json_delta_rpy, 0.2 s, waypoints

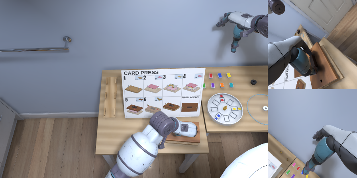R 702 -330 1216, 13 7 -99, 99 5 14, 119, tips 21 -14 152, 30 130 154, 6 130 155. L 424 -84 883, 33 -13 -94, 31 95 -2, 31, tips 22 -22 153, 22 -92 154, 9 -56 79. Base. Camera 86 199 1991, 50 -7 -87, -21 -98 -4

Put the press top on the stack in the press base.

{"right": {"position": {"x": 0.0, "y": 0.3, "z": -0.2}, "thumb": {"thumb_x": -0.1, "thumb_y": 0.1, "thumb_z": 0.0}, "index": {"index_x": 0.0, "index_y": -0.1, "index_z": 0.0}, "middle": {"middle_x": 0.0, "middle_y": -0.1, "middle_z": 0.0}}, "left": {"position": {"x": -0.7, "y": 0.7, "z": -5.0}, "grip": 0.13, "thumb": {"thumb_x": 1.8, "thumb_y": -24.6, "thumb_z": -5.0}, "index": {"index_x": 4.0, "index_y": 23.9, "index_z": -5.0}, "middle": {"middle_x": 0.0, "middle_y": 0.8, "middle_z": 0.6}}, "base": {"forward": 0.1, "left": 0.1, "turn_left": 0.0}}
